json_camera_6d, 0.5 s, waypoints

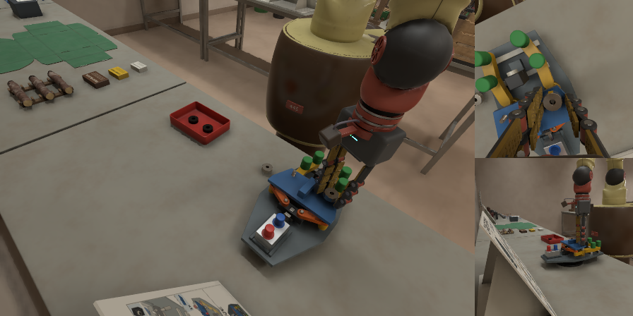R 196 68 507, -8 71 70, 44 65 -62, 35. Base. Camera 504, 8 -71 -70
{"arm": {"position": [0.196, 0.068, 0.507], "rotation": [0.896, -0.259, 0.361, 0.438, 0.652, -0.618], "gripper": 0.035}, "base": [0.000, 0.000, 0.000]}

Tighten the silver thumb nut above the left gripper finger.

{"arm": {"position": [0.195, 0.067, 0.509], "rotation": [0.391, -0.626, 0.674, 0.917, 0.326, -0.230], "gripper": 0.035}, "base": [0.000, 0.000, 0.000]}
